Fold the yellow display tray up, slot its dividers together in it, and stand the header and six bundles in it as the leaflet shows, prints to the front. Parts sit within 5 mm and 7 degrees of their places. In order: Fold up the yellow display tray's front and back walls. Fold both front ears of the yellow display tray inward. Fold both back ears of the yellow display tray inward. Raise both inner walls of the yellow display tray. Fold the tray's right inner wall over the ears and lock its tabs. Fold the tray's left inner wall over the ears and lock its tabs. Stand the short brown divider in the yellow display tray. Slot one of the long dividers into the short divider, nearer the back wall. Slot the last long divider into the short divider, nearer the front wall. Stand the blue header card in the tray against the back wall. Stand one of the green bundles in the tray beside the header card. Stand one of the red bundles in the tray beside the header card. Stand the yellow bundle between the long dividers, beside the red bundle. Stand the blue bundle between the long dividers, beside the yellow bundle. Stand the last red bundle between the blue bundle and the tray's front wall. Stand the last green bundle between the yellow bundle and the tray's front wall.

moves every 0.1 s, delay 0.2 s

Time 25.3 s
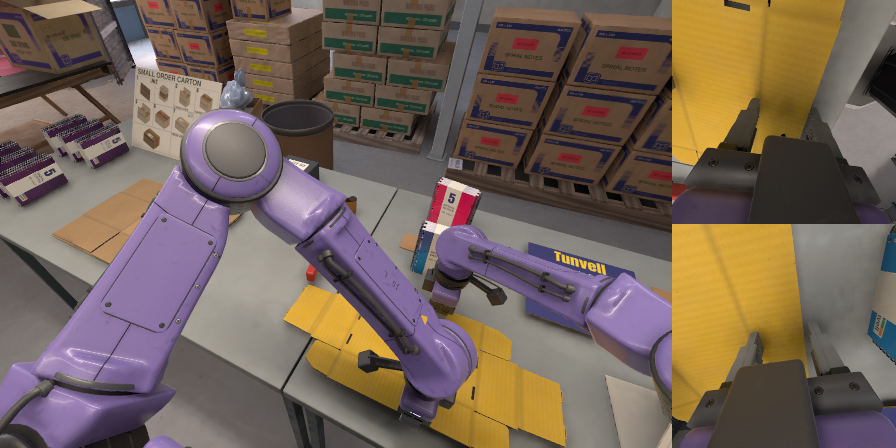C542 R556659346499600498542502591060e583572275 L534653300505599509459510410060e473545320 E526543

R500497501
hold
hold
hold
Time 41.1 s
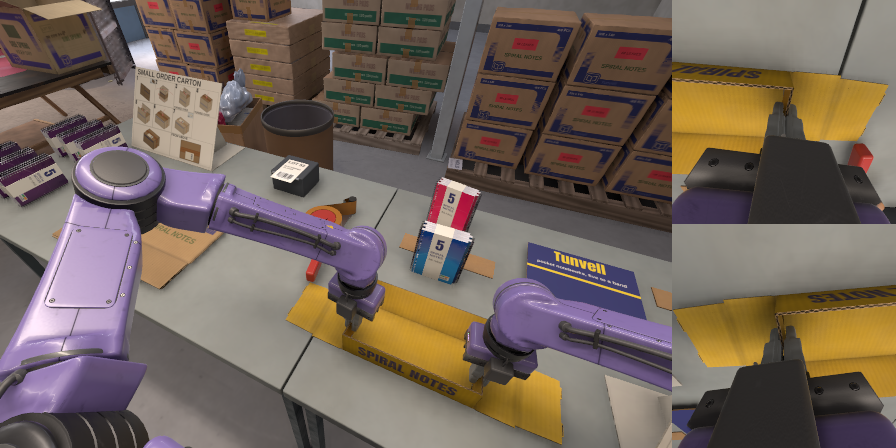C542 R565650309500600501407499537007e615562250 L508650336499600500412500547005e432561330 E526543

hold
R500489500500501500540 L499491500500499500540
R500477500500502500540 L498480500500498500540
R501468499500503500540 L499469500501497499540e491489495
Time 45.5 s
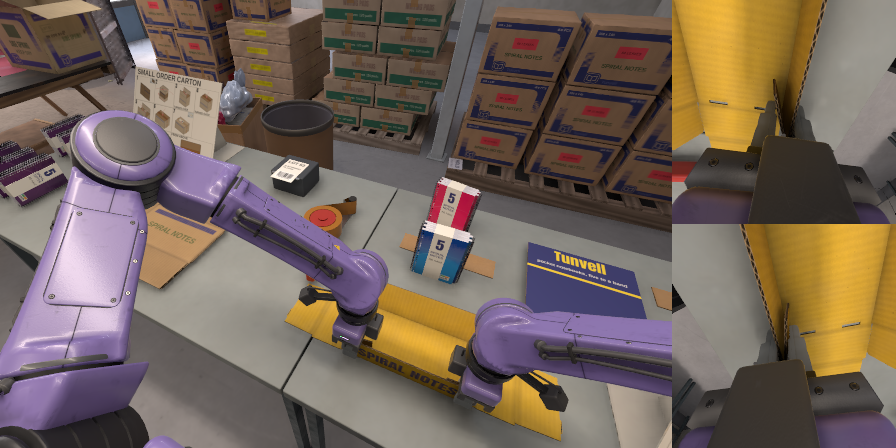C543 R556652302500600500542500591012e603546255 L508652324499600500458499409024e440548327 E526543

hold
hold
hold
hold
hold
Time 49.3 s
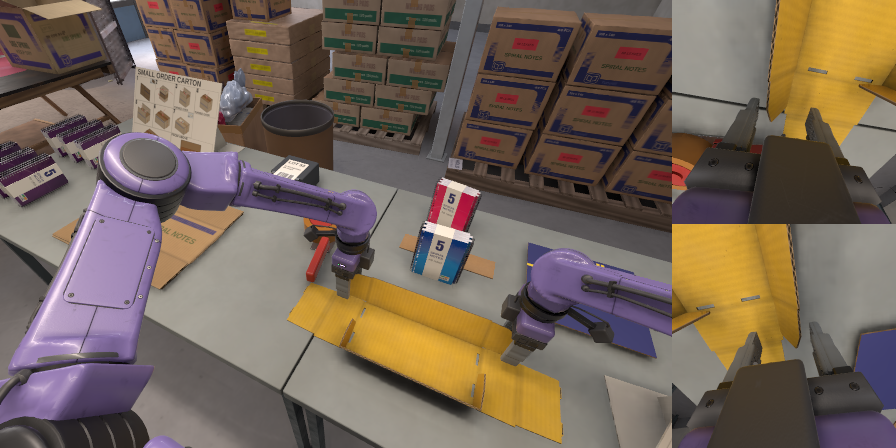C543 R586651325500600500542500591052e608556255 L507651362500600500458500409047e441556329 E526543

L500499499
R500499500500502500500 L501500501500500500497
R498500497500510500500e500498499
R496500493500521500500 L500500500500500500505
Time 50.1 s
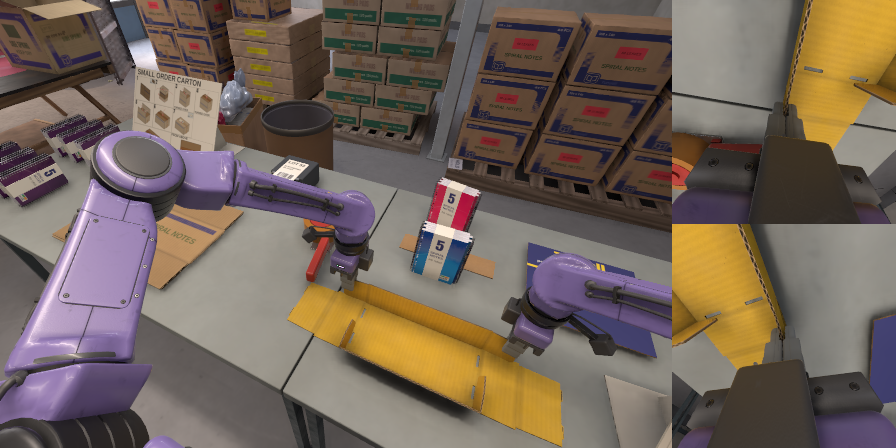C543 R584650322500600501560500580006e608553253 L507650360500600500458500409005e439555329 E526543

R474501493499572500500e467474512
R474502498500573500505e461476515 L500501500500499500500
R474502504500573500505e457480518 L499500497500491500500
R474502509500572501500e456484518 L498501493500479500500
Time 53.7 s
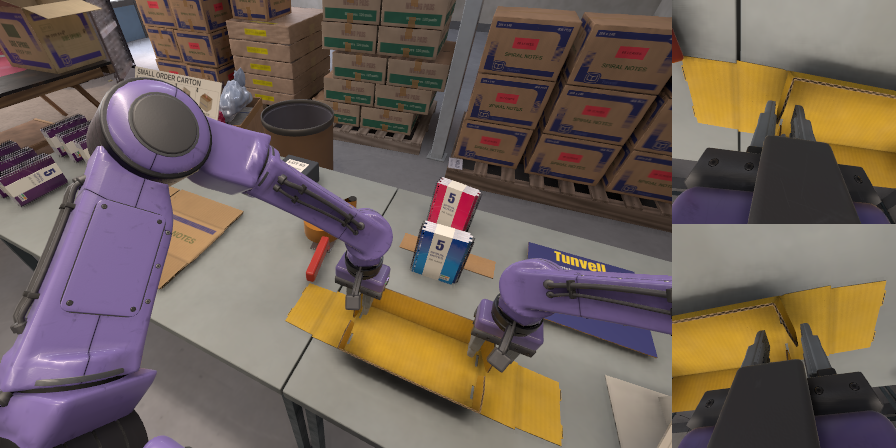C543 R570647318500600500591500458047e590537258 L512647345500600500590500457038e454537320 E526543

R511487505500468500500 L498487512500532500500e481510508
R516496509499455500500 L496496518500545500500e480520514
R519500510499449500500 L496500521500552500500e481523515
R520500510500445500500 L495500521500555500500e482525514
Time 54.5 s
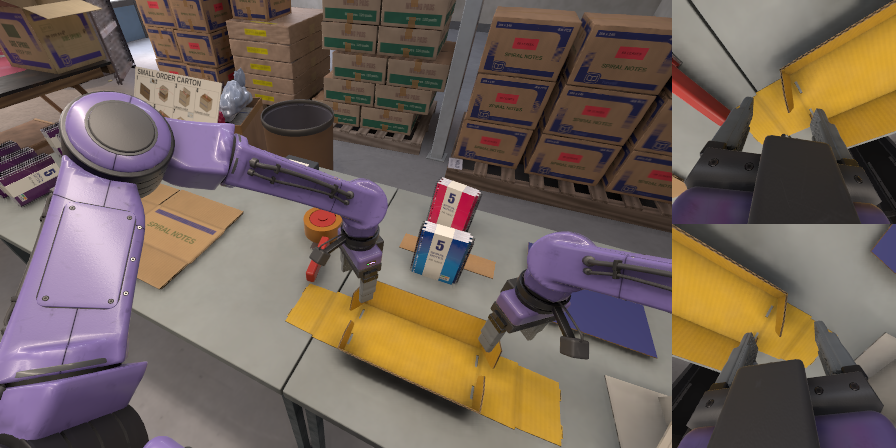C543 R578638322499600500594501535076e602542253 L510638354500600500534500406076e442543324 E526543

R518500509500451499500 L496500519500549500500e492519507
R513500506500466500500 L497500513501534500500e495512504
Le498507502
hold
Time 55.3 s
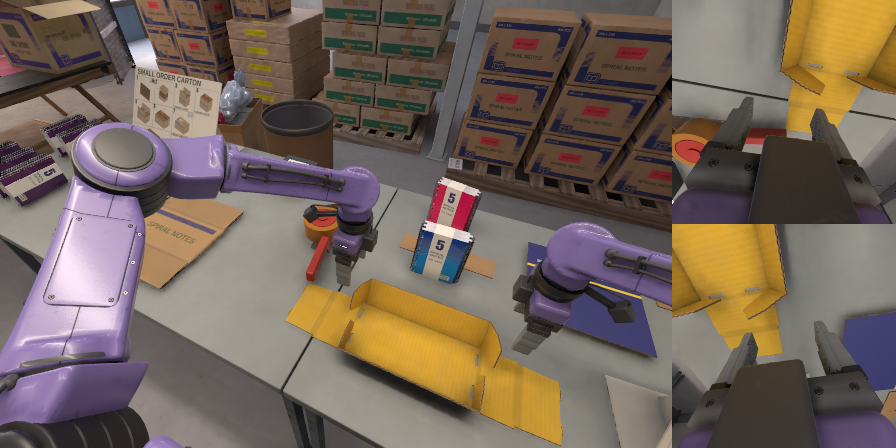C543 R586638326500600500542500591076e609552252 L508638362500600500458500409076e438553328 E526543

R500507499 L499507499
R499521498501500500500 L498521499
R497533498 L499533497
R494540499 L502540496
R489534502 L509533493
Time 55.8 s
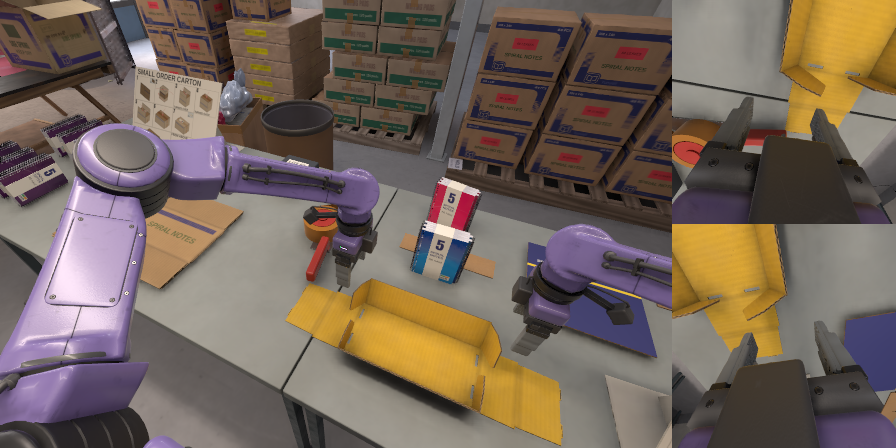C542 R586640326500600500542500591076e609553252 L508640363500600500458500409076e438553328 E526543

R482522506e492512514 L516522490
R476510509e489508515 L522509487500500500500e519506503
R472503511 L525503486
R471502512 L527501486
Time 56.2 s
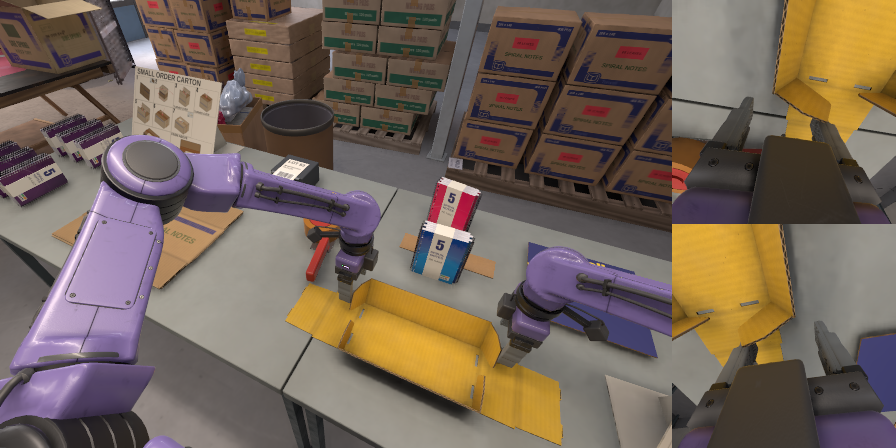C543 R584651326500600500542500591076e608557256 L509651361500600500458500409076e442557330 E526543

R471501513 L528501486
R477500511 L523500489
R485500506 L514500492
hold
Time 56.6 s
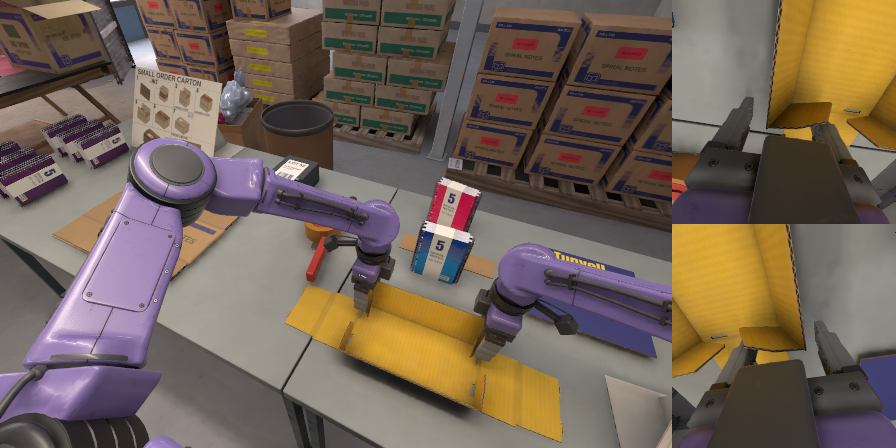C543 R574653330500600500542500591076e603559261 L519653356500600500458500409076e449558330 E526543

hold
hold
hold
R499499497500500500460 L499500497500500500460
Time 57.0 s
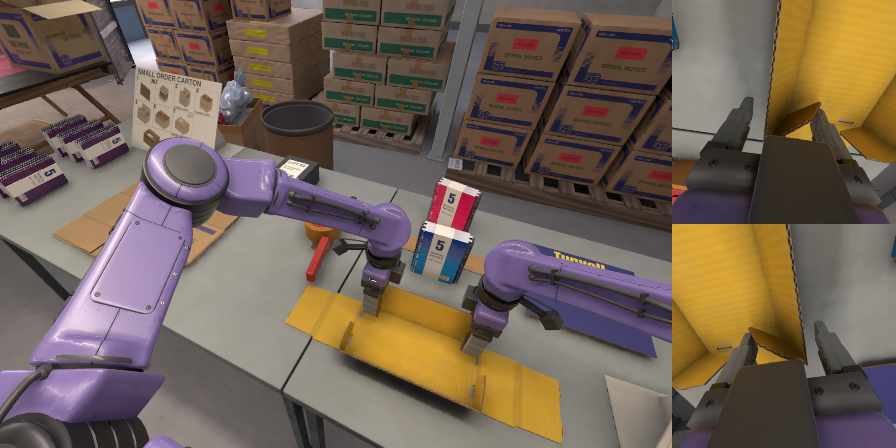C543 R570653332500600500542500591076e600559263 L522653354500600500458500409076e452558330 E526543

R497499494500500500460 L497499494500500500460
R497498493500500500460 L497498494500500500460
R498499495500500500490 L497498495500500500490
R499499498500500500476 L499499498500500500478
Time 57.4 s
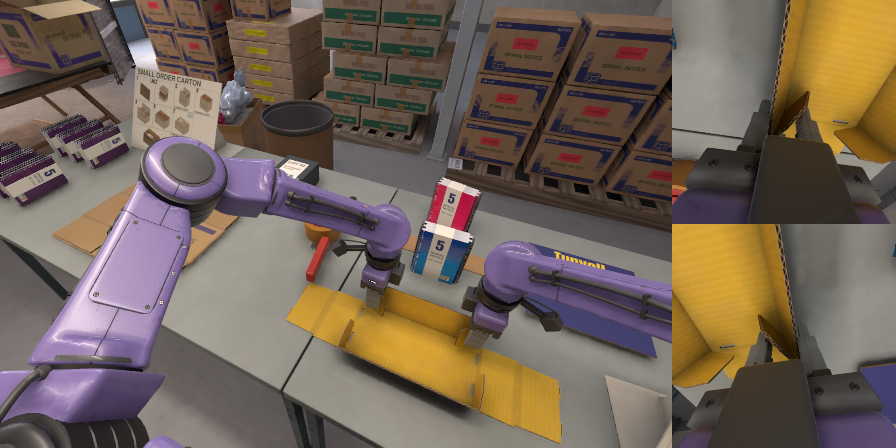C543 R570653331500600500542500591034e600558263 L522652353500600500458500409024e452558330 E526543

hold
R500500500
hold
hold
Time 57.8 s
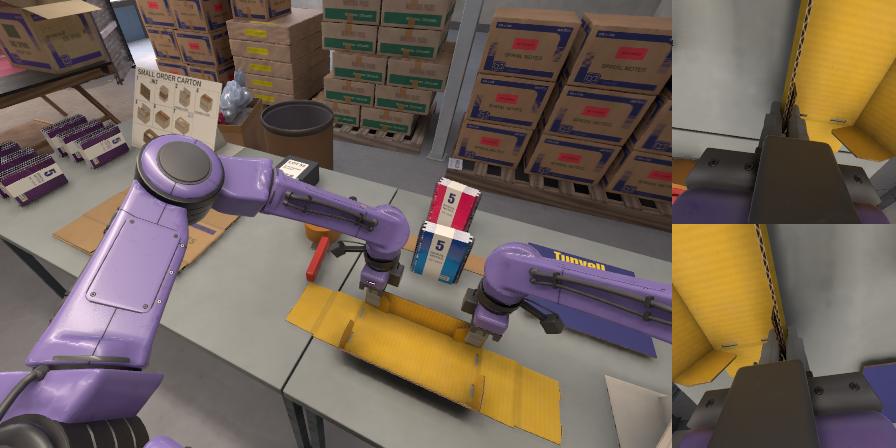C543 R569652330500600500542500591011e601558263 L521652352500600500457500410011e451557330 E526543

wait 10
R500500495 L500500495
R501500490 L500500490
R501500486 L501500485
R501499485e509496491 L501500485
R501499489 L501500489
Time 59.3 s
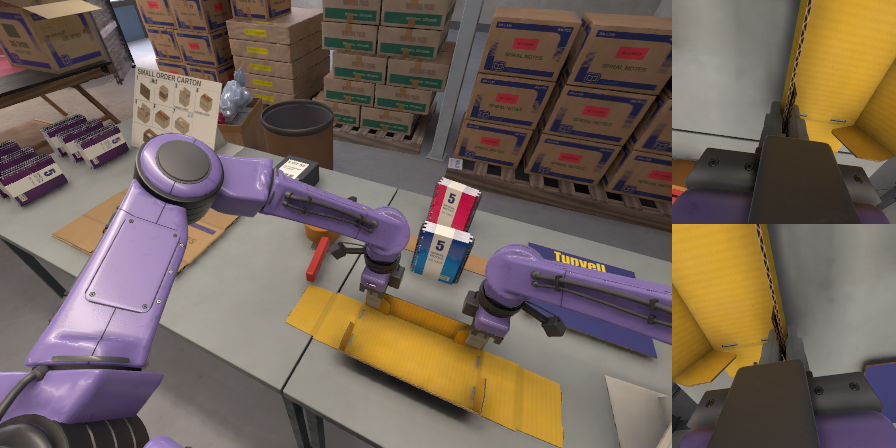C543 R569652328500600500542500591011e601557262 L521652350500600500457500410011e451557330 E526543

hold
L500500498
hold
hold
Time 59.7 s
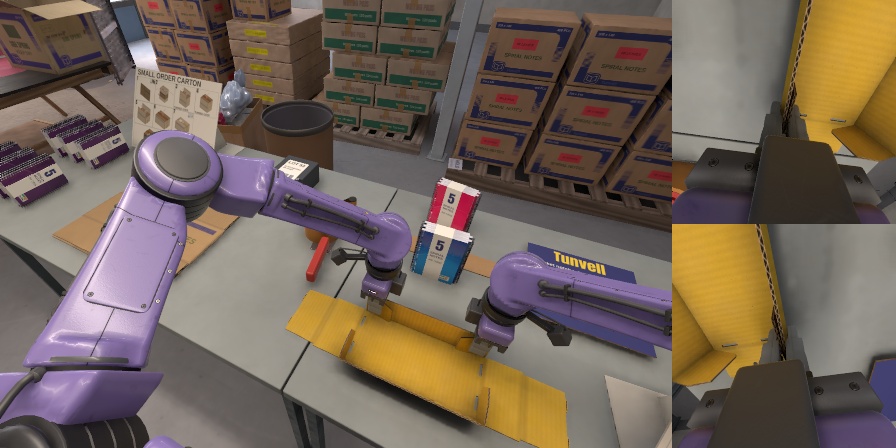C542 R570652325500600500542500591011e603556260 L522652347500600500457500410011e451555330 E526543

R512498494500501500540 L488498506500500500540e487502501
R524496489500501500540 L476496512500500500540e476501501
R535493483500501500529 L465493517500500500540e466498499
R538491479 L459491516500500500513e462497497
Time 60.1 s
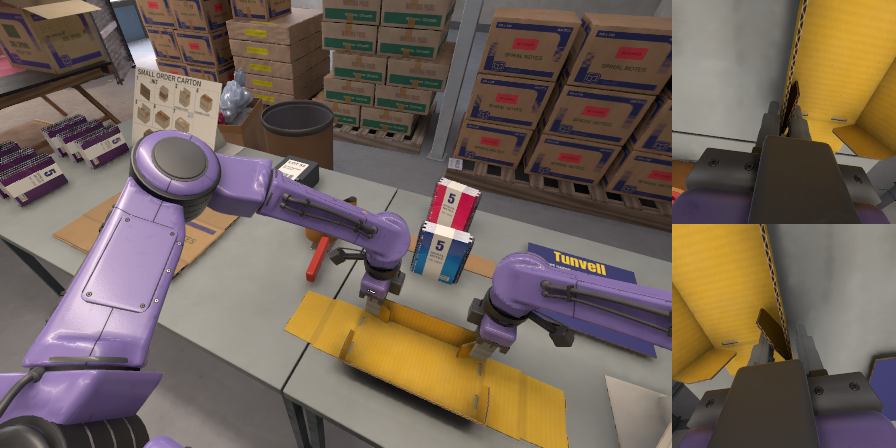C543 R571652324500600500542500591047e604556259 L520652348500600500457500410031e450555329 E526543

R539487471 L453487512e455493493
R538484465500503500500 L449483506500497500500e450493490
R529487466500518500500 L456487501500482500500e458492489
R520495471500535501500 L465495497499465500500
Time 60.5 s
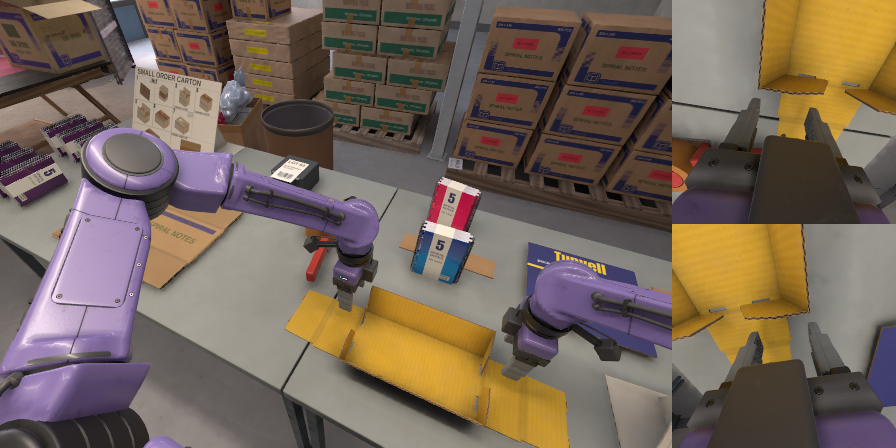C543 R584648316500600501543499590060e612554250 L506648353500600500457500410060e438554329 E526543

R512503478500548502500 L475504496498451499500
R510508481499554503500e500487488 L479508496498446499500
R509510482499555503500e499488491 L480510495498444499500
R508510480499555503500e498489492 L480510494498444499500
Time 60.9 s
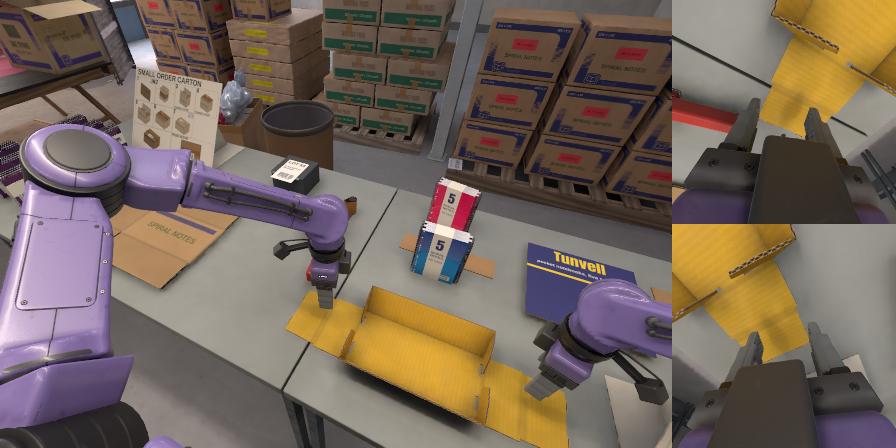C542 R591647307499600502574500568060e617549240 L495647352502600499495499400060e427552325 E526543

R508510480499555502500e497488493 L480510493497445499500
R508511480498555503500e496488494 L480511494497445499500
R508510482498554503500e495488495 L480511494497446499500
R508510483498550503500e494488497 L482510495497451500500
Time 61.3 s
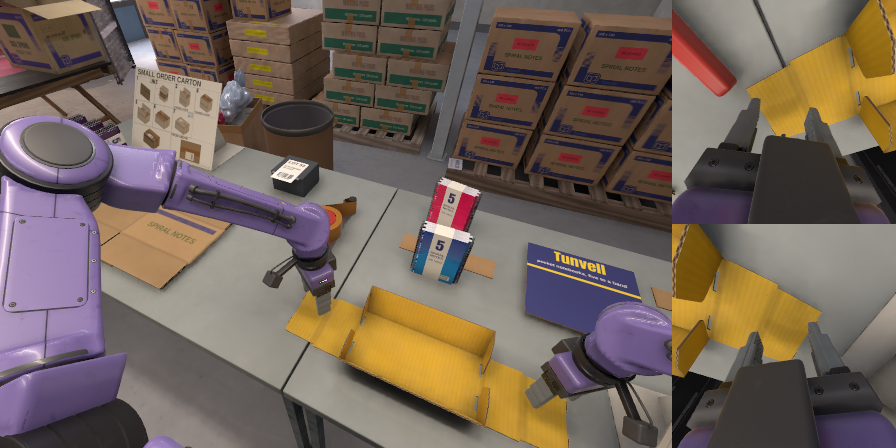C542 R594650301497600502599503511060e616545237 L488650350504600498556496417060e423548323 E526543

R506507488499535502500e496492498 L487506496497466500500
R503503493 L493503498498482500500
hold
L500500500500498500500
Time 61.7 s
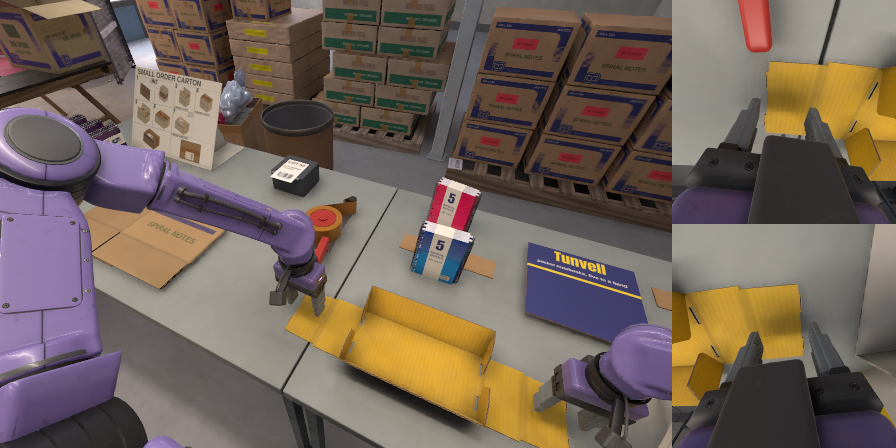C542 R596653296495600503591506460060e614541235 L483653349506600497589494455060e422545321 E526543

hold
hold
hold
R500505501 L500505500
R499510501500499501500 L500510499500500499500
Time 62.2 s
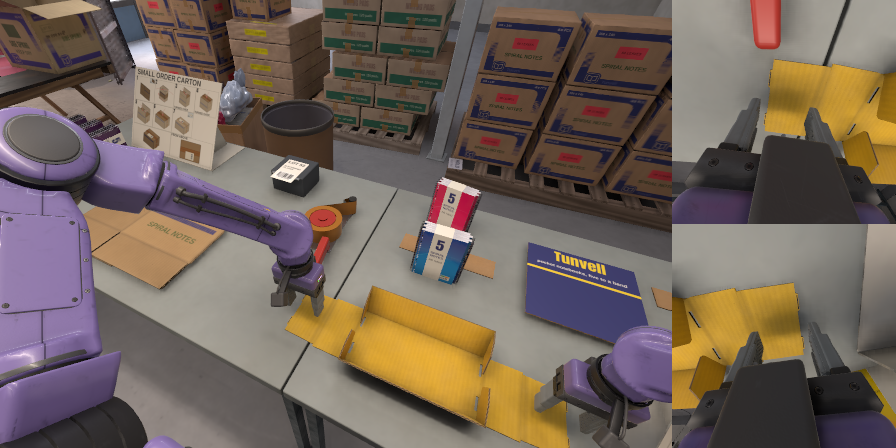C543 R596653295495600503590506458060e614541235 L482653348506600497591494458060e422545320 E526543

R499514501 L501514499
R499515501 L501515499
R499513501 L501513500
R499510501 L501510499
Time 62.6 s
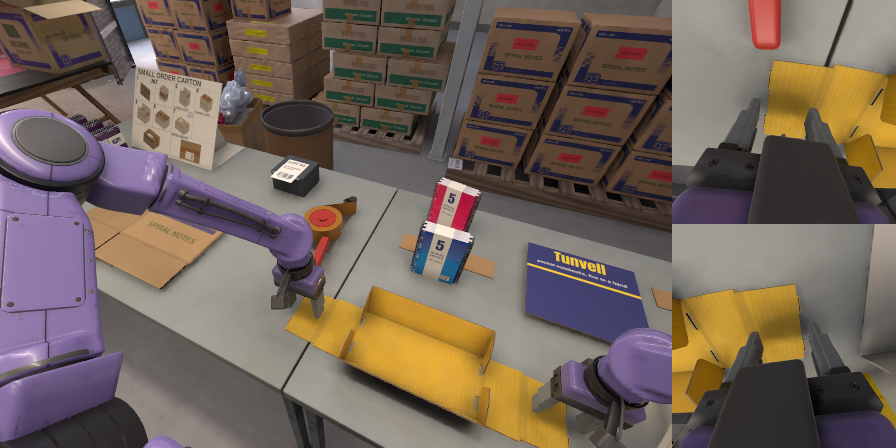C543 R596656296494600503591506458060e615542236 L482656348506600497591493458060e422546321 E526543

R497506501 L503506499
R494503503 L506502497
R492502503 L508502496e504502502
R492501504 L508501496
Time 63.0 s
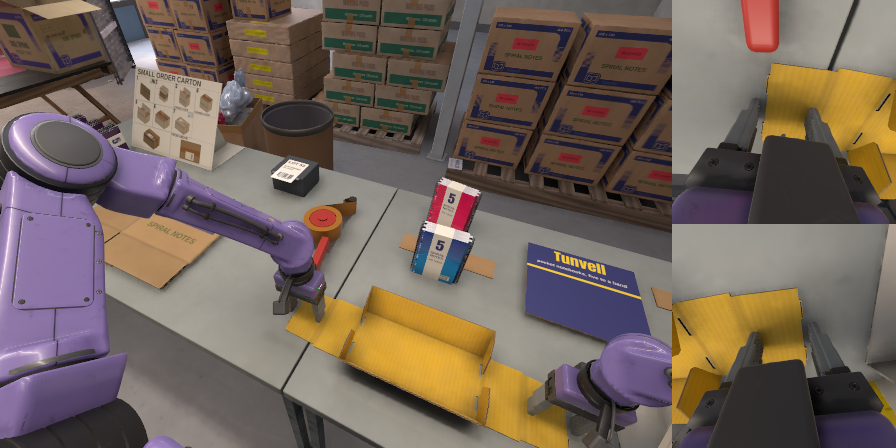C542 R596659296494600503591506459061e614544239 L483659348506600497591493458060e425547323 E526543

hold
R496500503 L503500499
R497498502 L503498499
R497496502 L503497499
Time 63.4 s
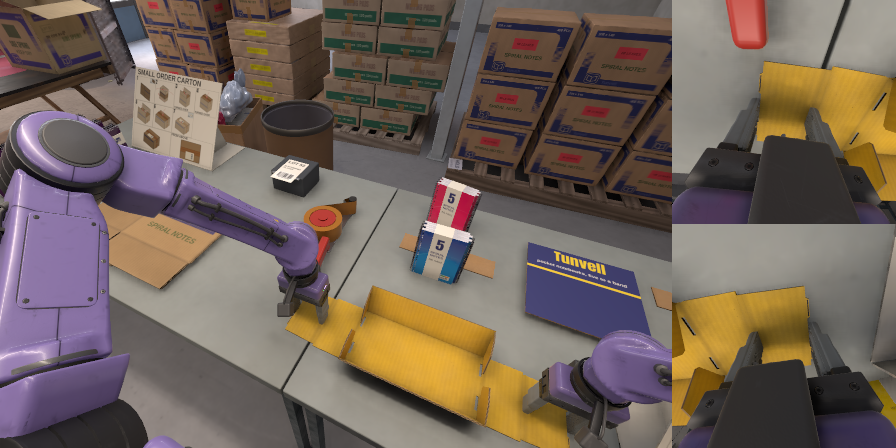C542 R594659297495600502591505458061e613543241 L485659347506600498591494458061e426547323 E526543

R497494502500500500500 L503494499500500500500
R497491501500500499500 L502491498501500501500
R496489501499500497500 L503489498502500503500
R495488501498500495500e490489505 L504487498502500505500
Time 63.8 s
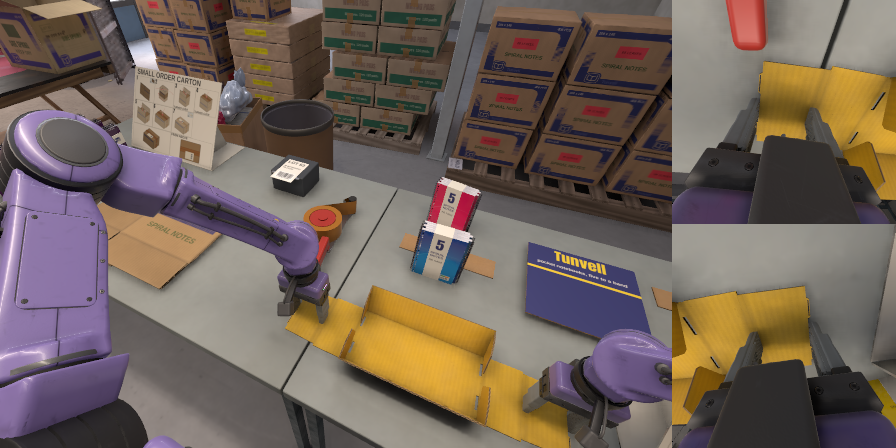C543 R594659297495600502591505458062e613543240 L485659347505600498591494458061e426547323 E526543

R494487502496500493500e485487510 L506486497503500507500
R492485504496500491500e480486513 L508486497504501509500
R490485505495500490500e474485517 L510486496505500510500
R489486505495500489500e470485519 L511486495506500512500
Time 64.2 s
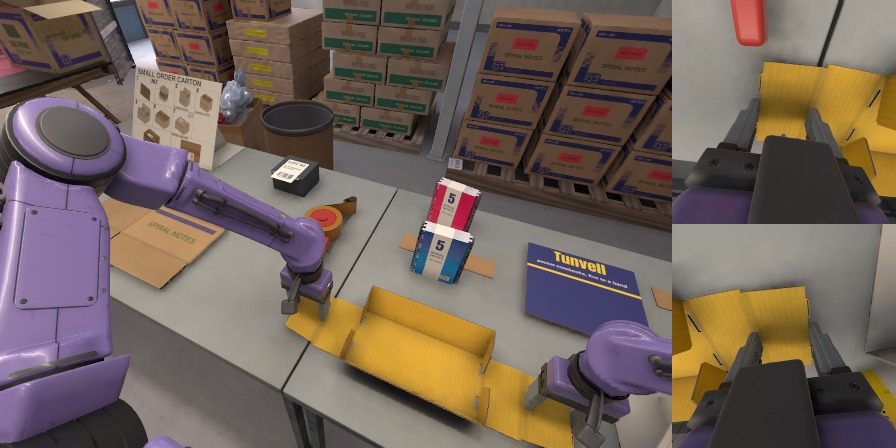C542 R593655297501600499591498458062e609539242 L485655347499600500591501458061e430542322 E526543

R488487506495500489500e469487520 L512487494506500512500
R487488506495500489500e470489519 L513488494505500511500
R487490506496500491500 L513490494504500508500
R488492506497499493500 L512491495503501506500
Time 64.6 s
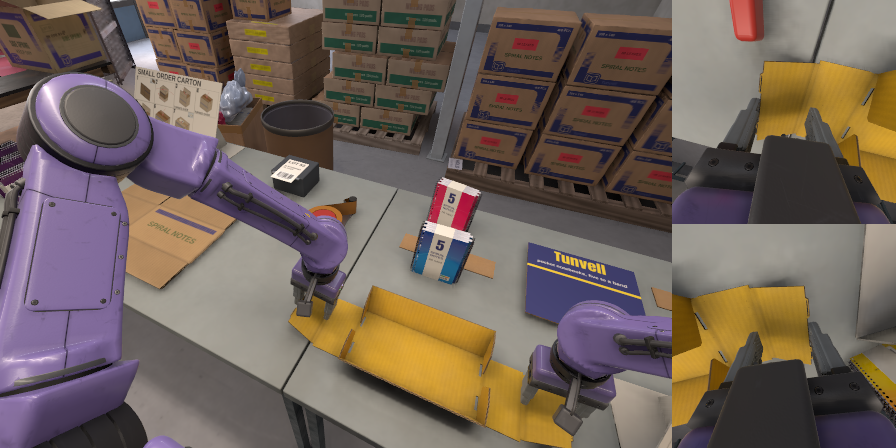C542 R591650298514599493590484458061e600534248 L488650346485599507590516459061e442536320 E526543

R492494504 L508494496
R496496502500500499500 L504496498
R503501498502500504500 L497501501498500496500
R509505495504500509500 L491505504496500491500e468509506
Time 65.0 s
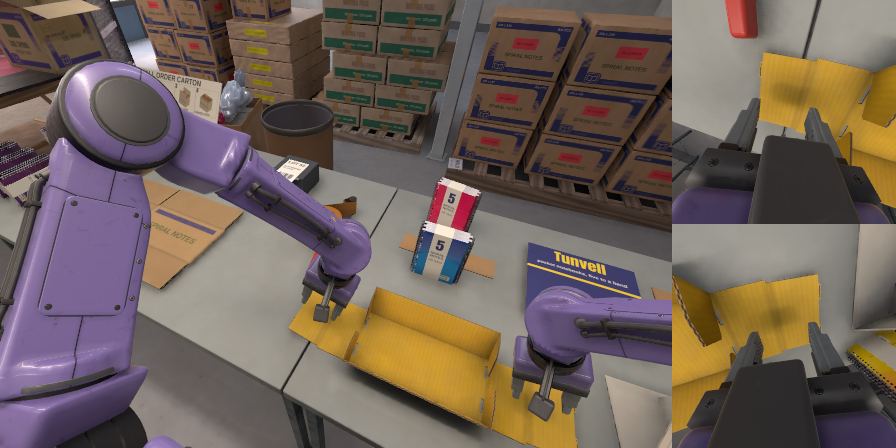C543 R587647300524597489588474460060e592532252 L492647344477597511588526459060e450533318 E526543

R514509494506500513500 L486509506494500487500e453515509
R515511493507500515500 L484512507493500485500
R516515492507500515500 L484516507493500485500
R516519492507500514500 L484519507493500486500
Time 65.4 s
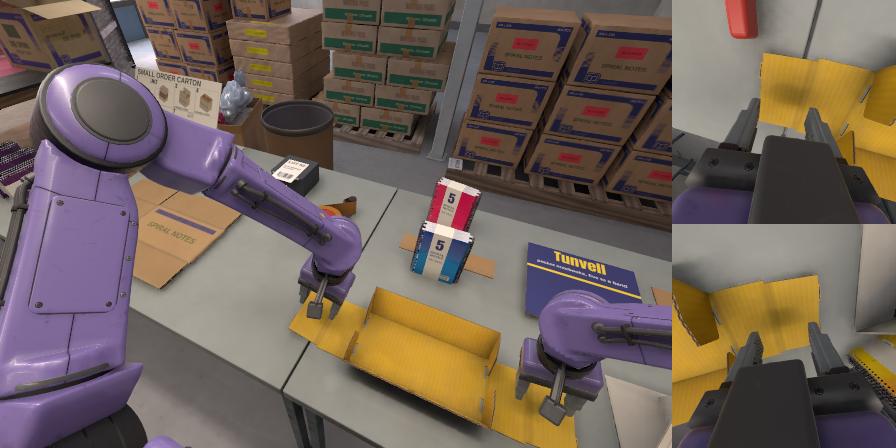C543 R589648299516598492589482459060e598533249 L490648345484598508589518458060e443535319 E526543

R514519494506500512500 L487518506494500488500
R511516495505500510500 L489515506495500490500
R507509497 L493510503
hold
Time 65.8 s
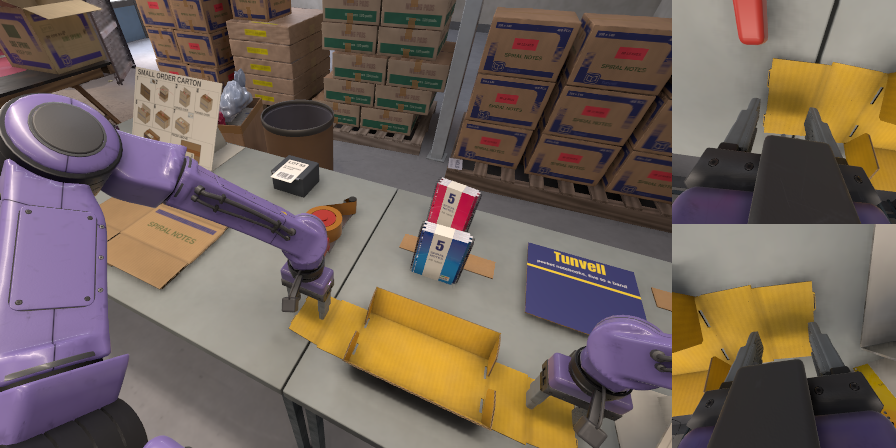C543 R594654297500600500591500458060e610539240 L485654347501600500590499457060e427543321 E526543

L499501500
hold
hold
R505500498501501501500 L503502500500500499500
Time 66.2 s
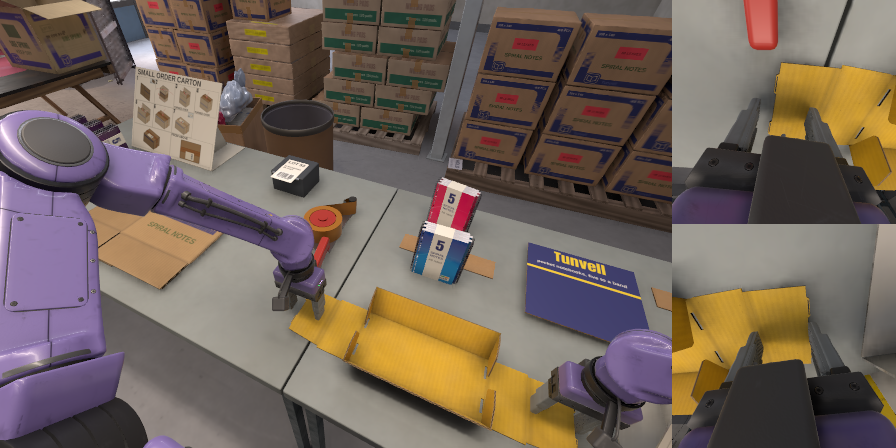C543 R596656296494600503591506459060e614542237 L483656348506600497590493458060e423546321 E526543

R508501496501501502500 L505503499499500498500
R508504496 L506505498
R504507497 L505505498
R499507500e502506502 L505505498
R495504502 L506503498
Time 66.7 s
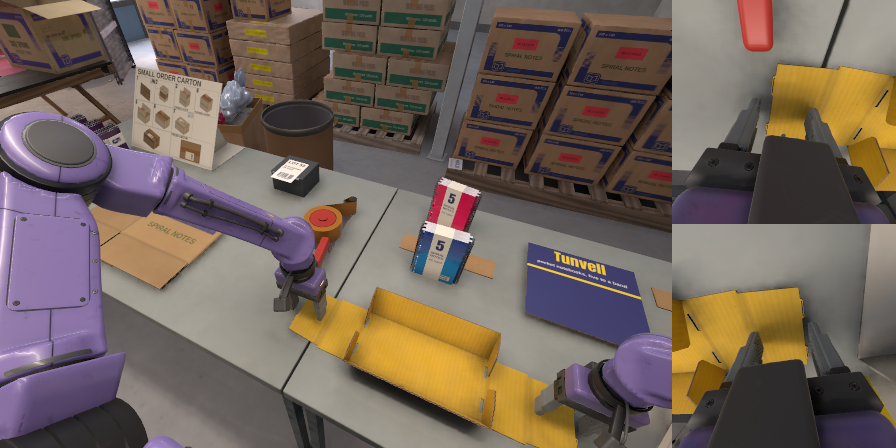C543 R598657295493600504590508458060e616543235 L484657348507600496590492458060e423547322 E526543

R493502503 L507502497
R492501503 L508500496
R493498503499500498500 L506497497502500502500
R495494502497500495500 L505493498503500505500
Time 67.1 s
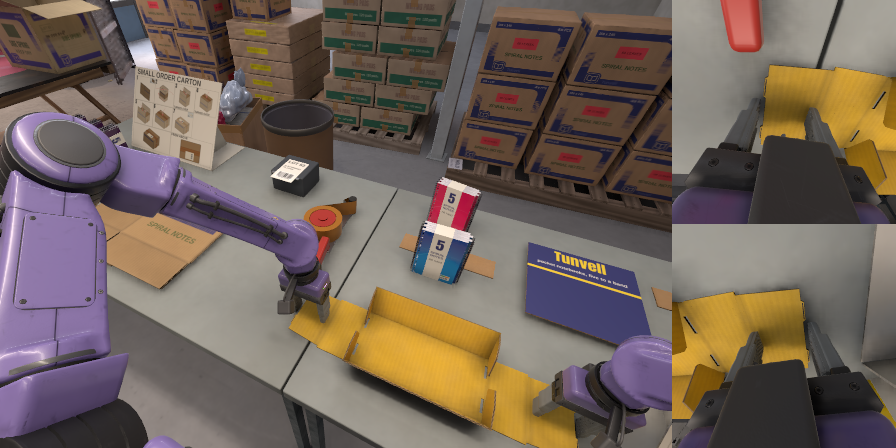C543 R597658295493600503590508458060e616544236 L486658347508600496590492458060e425547323 E526543

R495489503496500490500 L505489498505500509500
R493486503494500487500 L506486496506500513500e533479496
R491484505493500485500 L509484495507500515500
R488484506493500485500 L511484494507500515500
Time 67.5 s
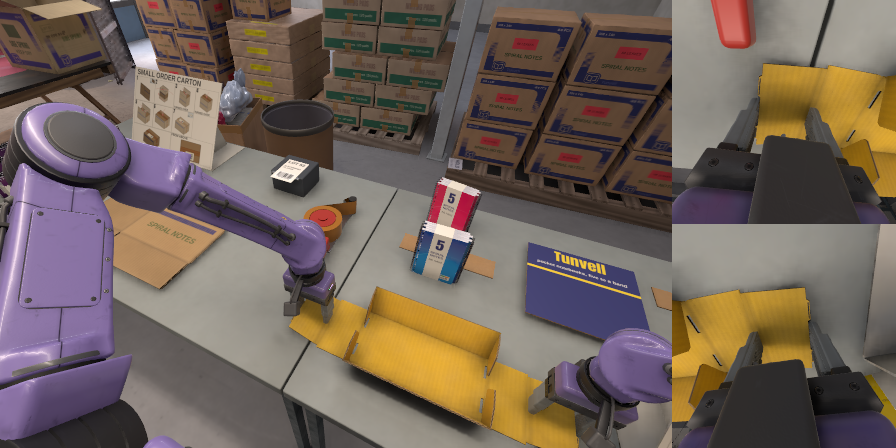C542 R596657296498600501591502458061e612541240 L487657347502600499591498458061e430544323 E526543

R486484507494500486500 L514484493507500514500
R484485508495500489500 L517485493506501511500
R482487509497500493500e477493514 L518487492504501507500
R482489509 L518489492
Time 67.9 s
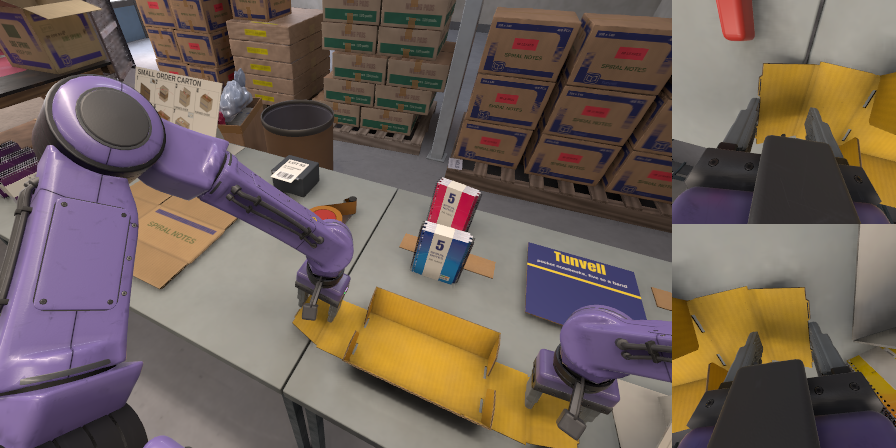C542 R593651297516598492589482458062e599534248 L490651345485599507589517459061e444537321 E526543

R487493507 L513493494500500501500
hold
L503499499
hold
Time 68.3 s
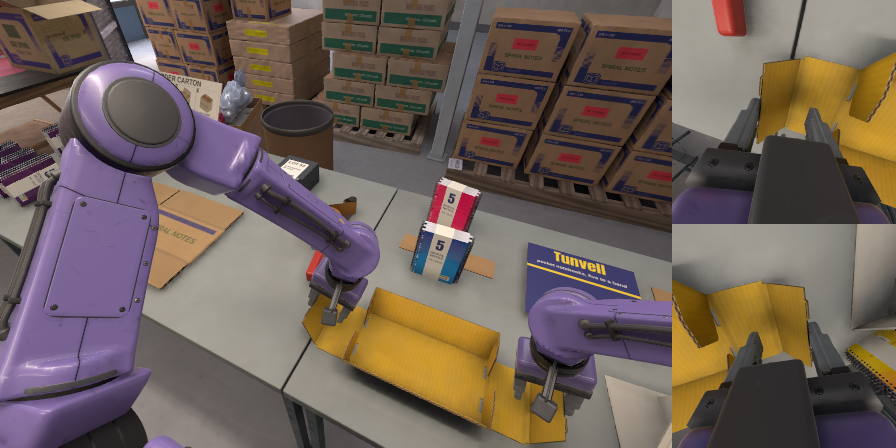C542 R588647300523597489588475459061e593532252 L495647343478597511588525459060e453533318 E526543

hold
R500503501503500507460 L499504501497500493460
R502506500506500513460 L498507502494500487460e464512510
R503507499508500517460 L497508502492500482460e450517511
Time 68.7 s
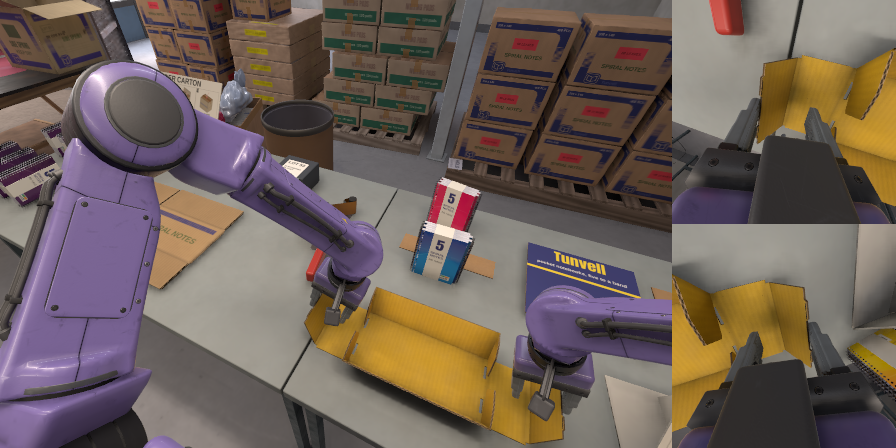C542 R587647300523597490588475459061e593532252 L496647343478597510588525459060e453533318 E526543

R503506499509500518479 L497507502491500482479e448520510
R502504499507500513500 L498504501494500487500
R502503499 L497502501
R500499500500500501500 L499498500
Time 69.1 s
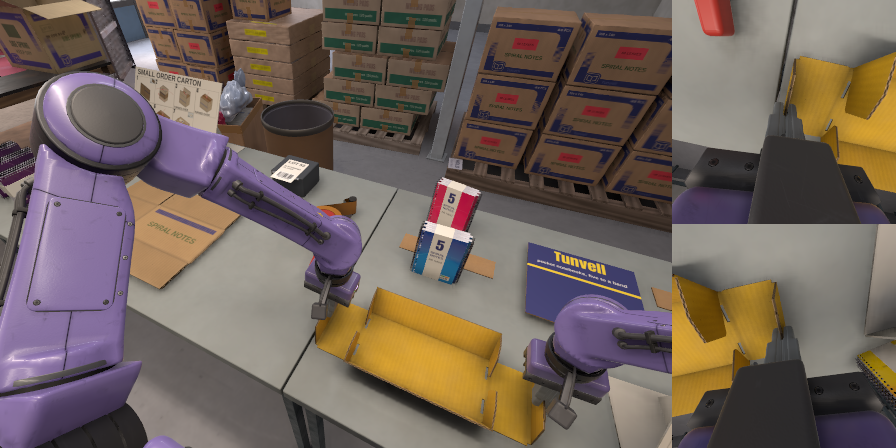C543 R588649300509599496590490458002e603535245 L495649343491600504590510458004e440537321 E526543

R499494500499500498500 L500493499501500502500
R496486501498500496500 L503485498502500504500
R494478503498500495500 L506478497502500505500
R489474505497500494500e484485502 L510473495503501506500
